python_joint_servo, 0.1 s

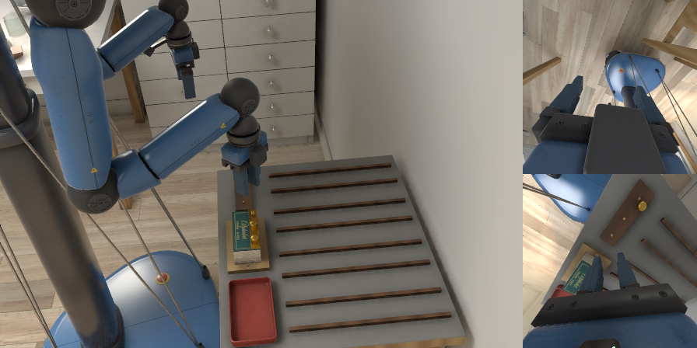R joints -10 -14 127 0 -113 66, 329 -171 89, 0 -1 -100, 82 57 -1, 28. L joints 18 -21 133 0 -111 -18, 281 280 90, 0 0 -100, 0 -100 0, 94. Torso joints 720. Base. Camera 142 -1017 880, 19 73 -66, 95 -29 -5
right.servo_j([-0.182, -0.247, 2.217, -0.008, -1.975, 1.147])
right.gripper.move(0.028)
left.servo_j([0.310, -0.375, 2.318, 0.000, -1.943, -0.310])
left.gripper.move(0.094)
torso.move(0.720)
base.move(0.000, 0.000, 0.000)

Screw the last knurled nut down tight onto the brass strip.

right.servo_j([-0.289, -0.215, 2.179, 0.003, -1.969, 0.796])
